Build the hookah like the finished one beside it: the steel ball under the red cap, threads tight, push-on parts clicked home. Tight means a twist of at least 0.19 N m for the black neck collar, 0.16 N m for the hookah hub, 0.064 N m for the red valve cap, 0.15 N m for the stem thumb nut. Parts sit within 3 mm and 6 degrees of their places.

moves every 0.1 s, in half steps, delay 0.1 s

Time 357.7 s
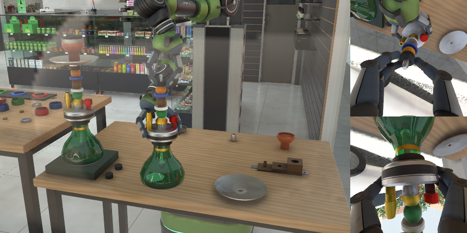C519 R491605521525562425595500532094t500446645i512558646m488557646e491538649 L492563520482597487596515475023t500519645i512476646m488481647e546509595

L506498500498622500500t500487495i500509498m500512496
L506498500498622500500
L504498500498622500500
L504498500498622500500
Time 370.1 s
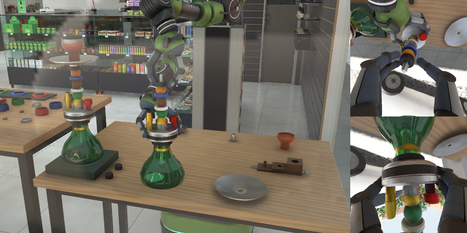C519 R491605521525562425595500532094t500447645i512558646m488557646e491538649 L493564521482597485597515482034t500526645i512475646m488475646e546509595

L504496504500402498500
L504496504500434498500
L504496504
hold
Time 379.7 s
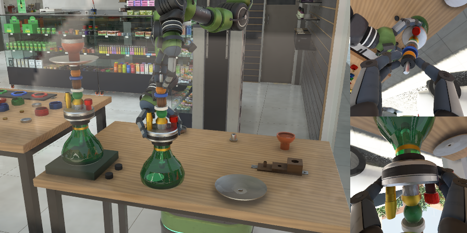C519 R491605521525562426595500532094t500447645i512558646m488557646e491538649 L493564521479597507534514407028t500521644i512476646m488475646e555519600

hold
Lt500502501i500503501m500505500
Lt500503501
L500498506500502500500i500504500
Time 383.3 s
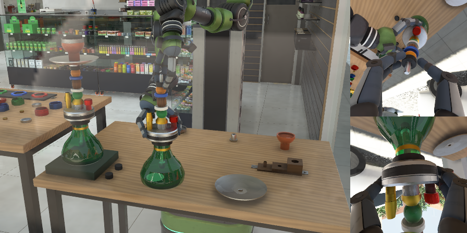C519 R491605521525562425595500532094t500447645i512558646m488557646e491538649 L493564522478597507534514407029t500527644i512484645m488477646e555519600

hold
Lt500498501i500493501m500499501
Lt500498502i500503501m500503501
L502498502500502500500t500503501i500504501
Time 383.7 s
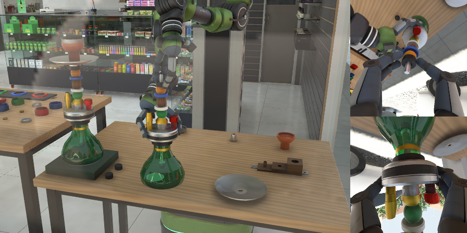C519 R491605521525562426595500532094t500447645i512558646m488557646e491538649 L493564522478597507534514407030t500525645i512479646m488477647e555519600

Li500505500m500505500
L502500504500504500500i500506500m500506500
L502498504500508500500t500501500i500506500m500506500
L502498502500518500500m500500499
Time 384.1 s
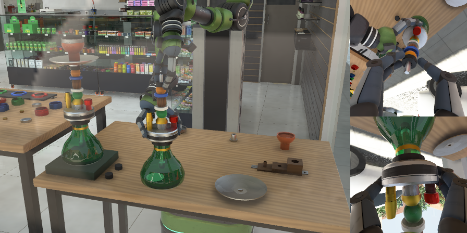C519 R491605521525562425595500532094t500447645i512558646m488557646e491538649 L493564522479597507532514406027t500528645i512486647m488481647e555519600

L502498500500530500500i500506500m500499499
L504498500498540500500t500499500i500502499m500503499
L502498500498548500500t500486496i500510495m500513496
L502498500498550500500t500475491i500518491m500521493
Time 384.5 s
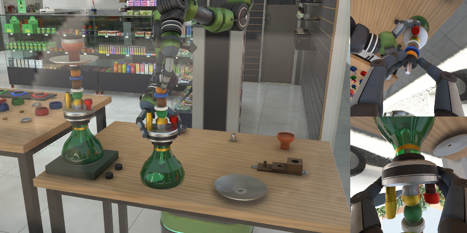C519 R491605521525562425595500532094t500447645i512558646m488557646e491538649 L493564522481598512508514401021t500525645i512490646m488483646e556520599

L502498500500552500500t500470486i500523488m500525489
L500496500500552500500m500525489
L500496502500552502500t500471487i500522489m500526489
L500496502500550502500t500471487m500527488
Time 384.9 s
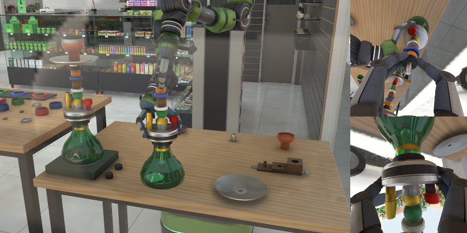C519 R491605521525562426595500532094t500447645i512558646m488557646e491538649 L493564521486598517478514403019t500523644i512491646m488483646e557519597

L498496504500548502500t500471486i500523488
L498496504500544500500t500468484i500525487m500529486
L498496504500536500500
hold
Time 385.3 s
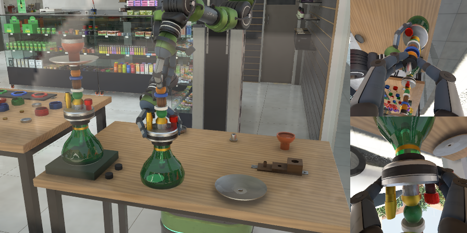C519 R491605521525562426595500532094t500447645i512558646m488557646e491538649 L493564521491598520456514411019t500523644i512491646m488484646e558517595

hold
hold
hold
Lt500475489i500519490m500523490
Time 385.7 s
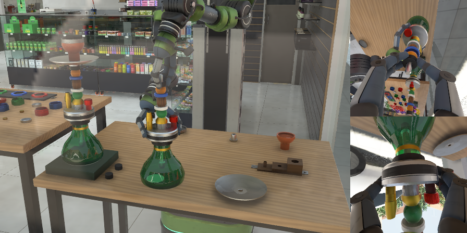C519 R491605521525562426595500532094t500447645i512558646m488557646e491538649 L493564521491598520454514412019t500523644i512491646m488484646e558517595

L500496506500494502500t500491497i500507497m500508497
L500496506500470502500t500501500i500499500m500499500
L502496506500444500500t500502500i500498500m500498500
L502498508500416500500t500502500i500497500m500497500
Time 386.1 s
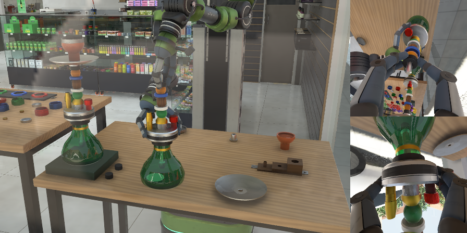C519 R491605521525562426595500532094t500447645i512558646m488557646e491538649 L493564521487597518471514405024t500527644i512489646m488481647e558518596

L502498508500400500500t500503500i500496500m500496500
L502498506500398500500i500496500
L504498504498408500500
L504498502498438500500i500496500m500497500
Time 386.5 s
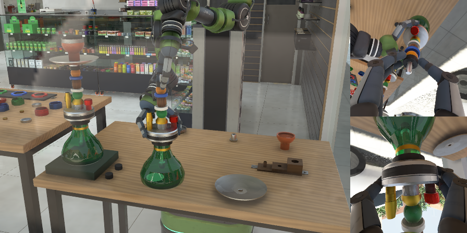C519 R491605521525562425595500532094t500447645i512558646m488557646e491538649 L493564522479597510520514403030t500529644i512486646m488478647e556520599

L504498502498466498500t500499500i500490500m500496500
Lt500497501i500490501m500497500
hold
L502498502500500500500
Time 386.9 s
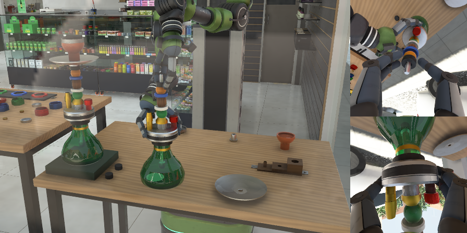C519 R491605521525562425595500532094t500447645i512558646m488557646e491538649 L493564522479598506535513407034t500527645i512476647m488475647e555519600

Li500498500
Lt500495500i500506500m500505500
L502498504500502500500i500506500
Lt500495500m500505500
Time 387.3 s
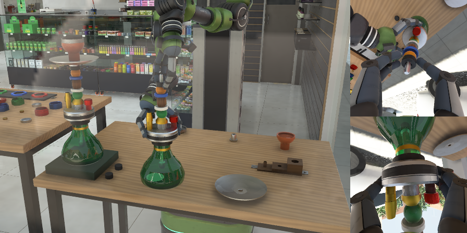C519 R491605521525562425595500532094t500447645i512558646m488557646e491538649 L493564522479598506534514407028t500524645i512479647m488478647e555519600

L502498504500504500500t500501500i500506500m500505500
L502498502500508500500t500501500i500506500m500506500
L502498502500518500500i500506500m500501500
L502498502500530500500i500506500
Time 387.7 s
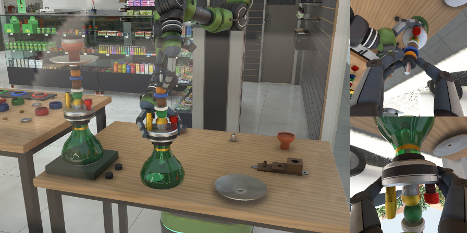C519 R491605521525562425595500532094t500447645i512558646m488557646e491538649 L493564522480598508528514405024t500525646i512486647m488481647e555519600

L502498502500540500500i500506500m500499499
L500498500500548502500i500506500
L500498500500550502500t500494498i500505498m500505498
L500498500500552502500t500482494i500513494m500514496
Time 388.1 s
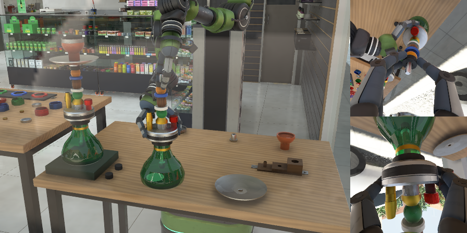C519 R491605521525562426595500532094t500447645i512558646m488557646e491538649 L493564522482597513505514401023t500525646i512489648m488481646e557519599

L498498502498552500500t500472488i500520489m500521492
L498496502498552500500t500471486i500520489m500522491
L496496504500552502500t500469484i500519489m500525488
L496496504500550502500t500467482i500520489m500528486
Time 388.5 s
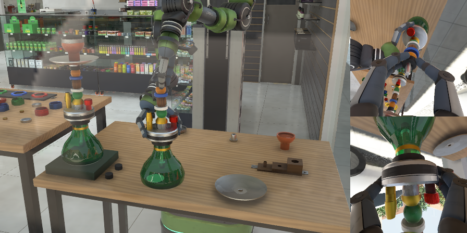C519 R491605521525562426595500532094t500447645i512558646m488557646e491538649 L493564521487598517475514404016t500521644i512494644m488482646e558519597

L496496504500546502500t500468483
L496496504500534502500i500519490m500529486
L498496504500520502500
hold
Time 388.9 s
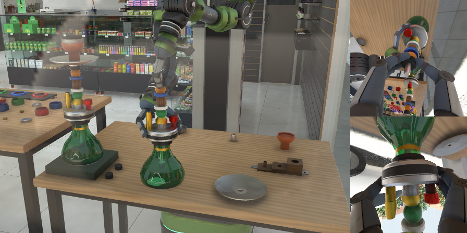C519 R491604521525562426595500532094t500447645i512558646m488557646e491538650 L493564521490598520454513412015t500521644i512494644m488482646e558517595

L498496506
hold
hold
L498496506500500500500t500483493i500509496m500516494
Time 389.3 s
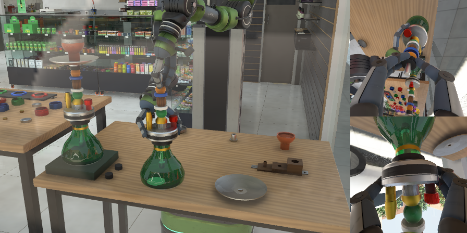C519 R491604521525562426595500532094t500447645i512558646m488557646e491538650 L493564521490598520454513412015t500521644i512494644m488482646e558517595

Lt500501500i500501500m500501500
L498496506500498500500t500501500i500499500m500499500
L498496506500492500500t500502500i500497500m500497500
L498496508500468500500t500502500i500496500m500496500
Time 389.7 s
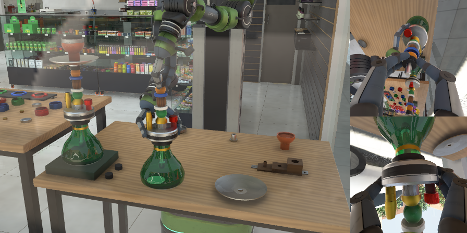C519 R491604521525562426595500532094t500447645i512558646m488557646e491538649 L493564521490598519456513411021t500525644i512493645m488480646e558517595

L496496508500438500500t500507500i500486501m500492500
L496496508500406500500t500509500i500477501
L496498508500386500500t500508501i500475501
L500498506500390500500t500502501i500487501
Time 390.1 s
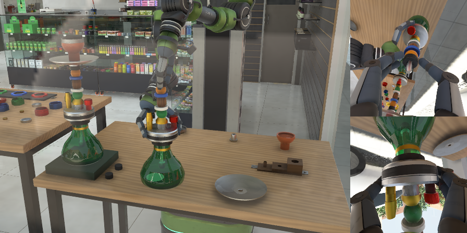C519 R491605521525562425595500532094t500447645i512558646m488557646e491538649 L492564522481597513507514401044t500533645i512471646m488473646e557519598

L502498504498406500500t500497501i500497501
L504496504498436500500i500503501m500499500
L504498502498462500500t500497500
L502498502500480500500
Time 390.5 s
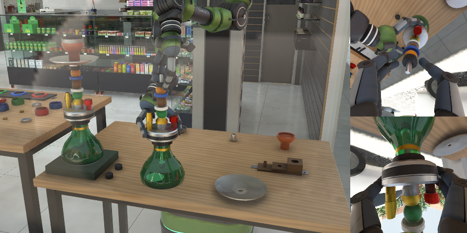C519 R491605521525562425595500532094t500447645i512558646m488557646e491538649 L492564522478597505541514410041t500530645i512471647m488472646e554519600

hold
hold
L502498504500498500500
hold
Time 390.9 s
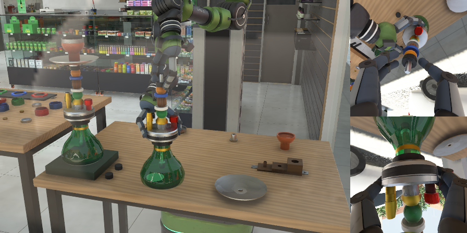C519 R491605521525562426595500532094t500447645i512558646m488557646e491538649 L492564522478597504545514412040t500530645i512472647m488472646e554518600

hold
hold
L502498500t500496500i500504500m500504500
L502498498t500495500i500505500m500505500
L500498496500502500500t500495500i500505500
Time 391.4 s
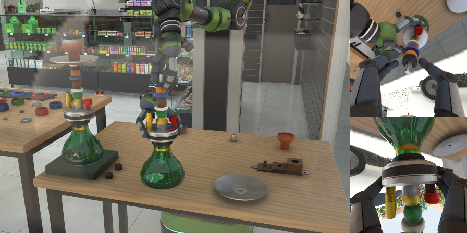C519 R491605521525562425595500532094t500447645i512558646m488557646e491538649 L492564522478597504545514412035t500527645i512475647m488475646e554518600

Lt500495500i500505500m500505500
L500498498500502500500t500495500i500505500m500505500
L502498500500502500500t500498500i500505500
Lt500501500i500505500m500505500
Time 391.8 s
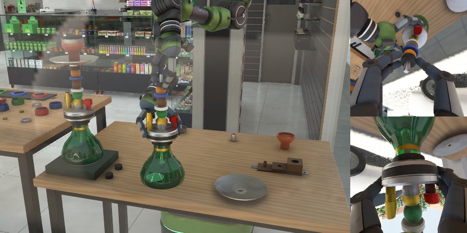C519 R491605521525562426595500532094t500447645i512558646m488557646e491538649 L492564521478598504545514412026t500523646i512480647m488479646e554518599

L502496502500504500500i500505500m500499500
L500496502500512500500t500493498i500505499m500504499
L502498502500522500500t500478492i500514495m500514495
L502498500498534500500t500468484i500523489m500524490
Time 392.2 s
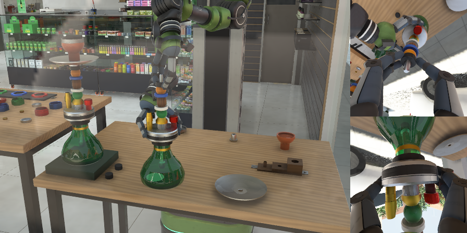C519 R491605521525562425595500532094t500447645i512558646m488557646e491538649 L492564521479598505541514410024t500523645i512482647m488480647e554518599

L500498502498542502500t500473487i500521490m500521491
L500496502500548502500t500472486i500523489m500523490
L500496502500550502500t500469484i500525488m500526489
L500496502500550500500t500468483i500526487m500527488
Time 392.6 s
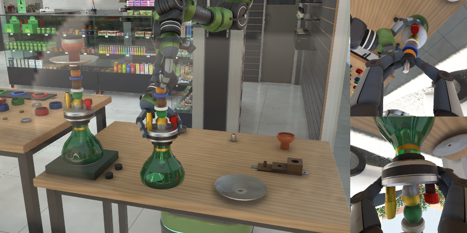C519 R491605521525562426595500532094t500447645i512558646m488557646e491538649 L492564521480597510518514403021t500520644i512483646m488481646e555518598

L500496502498550500500
L500496502498550500500
L498496502500550502500
L498496502500550502500
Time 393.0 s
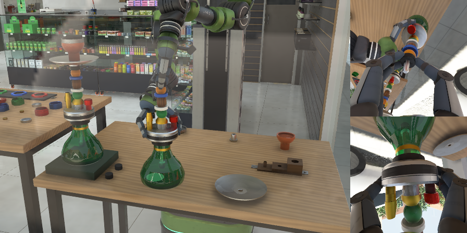C519 R491605521525562426595500532094t500447645i512558646m488557646e491538649 L492564521484598515489513402020t500520644i512483646m488481646e556518597

L500496502500550502500
L500496504500548500500
L500496504500542500500
L500496504500528500500
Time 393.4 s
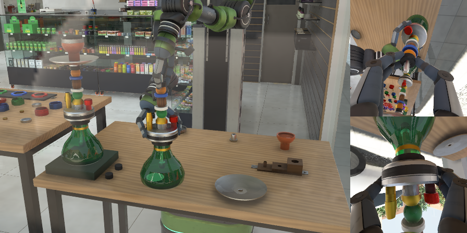C519 R491605521525562425595500532094t500447645i512558646m488557646e491538649 L492564520489598519462514409020t500520644i512483646m488481646e557517595

hold
hold
hold
hold
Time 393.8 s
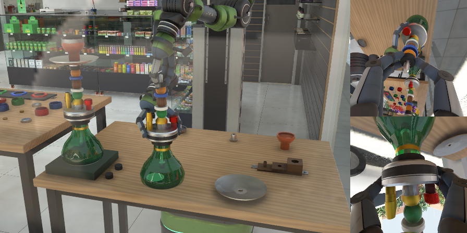C519 R491605521525562425595500532094t500447645i512558646m488557646e491538649 L492564520491598520454514412020t500520644i512483646m488481646e557516594

Lt500483493i500514495m500514495
L502496504500498500500t500501500i500501500m500501500
Lt500501500i500499500m500499500
L502496504500492500500t500502500i500498500m500497500
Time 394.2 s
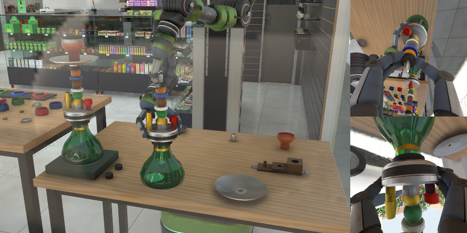C519 R491605521525562425595500532094t500447645i512558646m488557646e491538649 L492564520491598520454514412023t500522644i512482647m488480647e557516594

L502498504500472500500t500502500i500497500m500496500
L504498504500444500500t500506500i500491500m500493500
L504498506500416500500t500507500i500491499
L504498506500396500500t500504501i500494500m500496500
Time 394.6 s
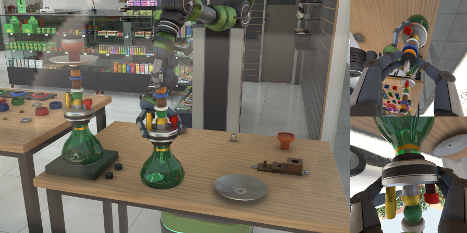C519 R491605521525562425595500532094t500447645i512558646m488557646e491538649 L492564521486597517479514403036t500527645i512475647m488474647e557518596

L504498506500386500500
L504498504498384500500
L504498504498396500500
L504496502498414500500
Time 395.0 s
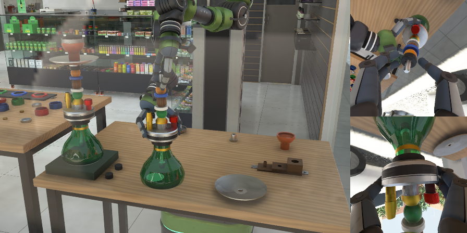C519 R491605521525562425595500532094t500447645i512558646m488557646e491538649 L492564521478597507536514408039t500529646i512472647m488473647e554518599

L502496502500442500500
L502496502500466500500
L502498504500484500500
L502498504500492500500
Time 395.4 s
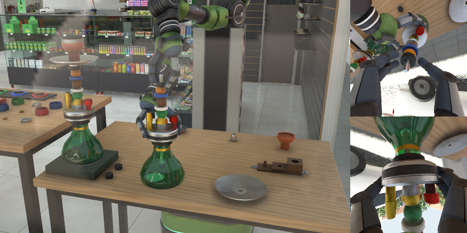C519 R491605521525562425595500532094t500447645i512558646m488557646e491538649 L492564521477597498565514425039t500529646i512472647m488473647e552516599

hold
hold
hold
Lt500496500i500505500m500504500
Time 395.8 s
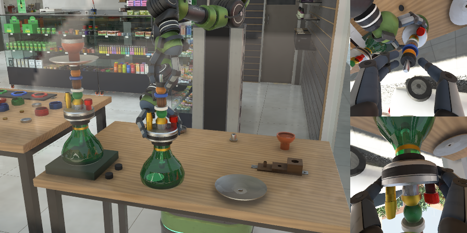C519 R491605521525562425595500532094t500447645i512558646m488557646e491538649 L492564521478597498566514426039t500529646i512472647m488473647e551516599

Lt500495500i500506500m500505500
Lt500495500m500505500
Lt500495500i500506500m500505500
Lt500495500i500506500m500505500
Lt500495500i500506500m500505500
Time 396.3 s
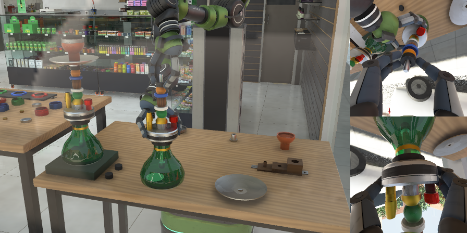C519 R491605521525562425595500532094t500447645i512558646m488557646e491538649 L492564521478597498566514426027t500523646i512479647m488478647e551516599

Lt500500499i500501500m500505500
Lt500493498i500506498m500505499
Lt500479491i500517493m500515494
Rt500535497m500468499 Lt500467483i500526488m500524489
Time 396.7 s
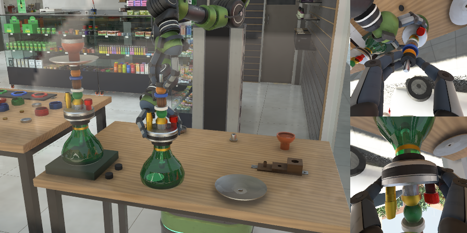C519 R491605521525562425595500532094t500447645i512558646m488557646e491538649 L492564521478597498566514426022t500521645i512481647m488482647e551516599

Lt500465480i500529486m500527487
Li500528487
Lt500467482
L502496502500502500500
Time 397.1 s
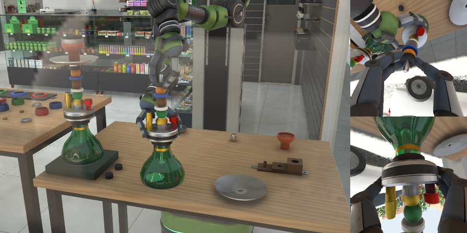C519 R491605521525562425595500532094t500447645i512558646m488557646e491538649 L492564521478597498566514426020t500519644i512482646m488482646e552516599

hold
L502496504500502500500
L502496504500506500500
L502496502498524500500
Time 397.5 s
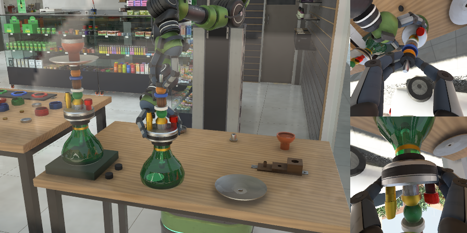C519 R491605521525562425595500532094t500447645i512558646m488557646e491538649 L492564521478597499565514425020t500519644i512482646m488482646e552516599

L502496502498542500500
L502496502500552500500
L502496502500554500500
L502496502500554500500
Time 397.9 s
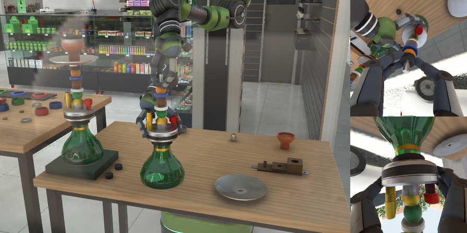C519 R491605521525562425595500532094t500447645i512558646m488557646e491538649 L492564521478598505544514411019t500519644i512482646m488482646e553517599

L502496502498552502500
L502496502498552502500
L502496502498552502500
L502496502500552500500
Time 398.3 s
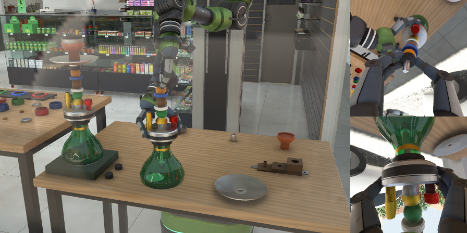C519 R491605521525562425595500531094t500447645i512558646m488557646e491538649 L492564521480598510516514402019t500519644i512482646m488482646e555518598

L502496502500552500500
L502496502500554500500
L502496502500554502500
L502496502500554502500t500469483i500529486m500526487
